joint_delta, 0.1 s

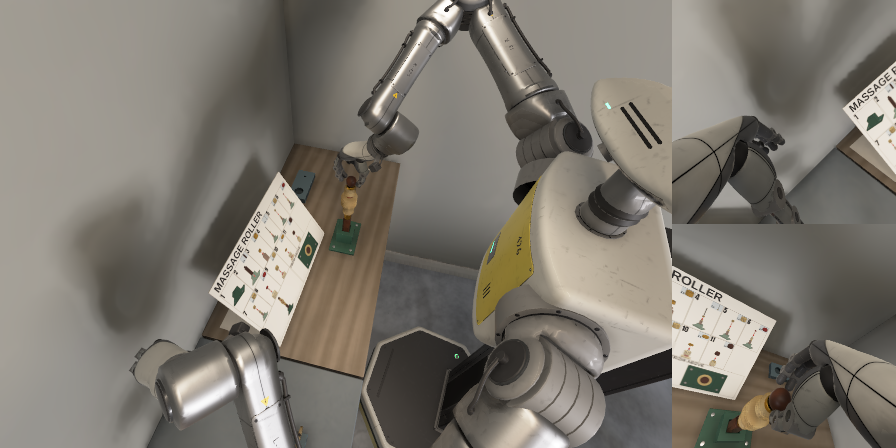R joints 110 66 -116 129 -124 63 -71, 514 -220 293, -1 -1 -100, 98 -21 -1, 36, tips 14 24 134, 26 77 135, 7 77 135, -11 44 71. L joints 23 53 -2 126 48 -98 36, 582 398 340, 0 0 -100, -100 0 0, 104, tips 9 10 133, 25 -112 135, 7 -113 135, -11 -113 131. Torso joints 839. Base. Camera 302 432 982, 21 -56 -80, -91 -40 4

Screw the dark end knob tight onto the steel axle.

R528573429485481259215499t500500499i500500500m500500500r500500500 L499500499499498502499500 T501 B500500500
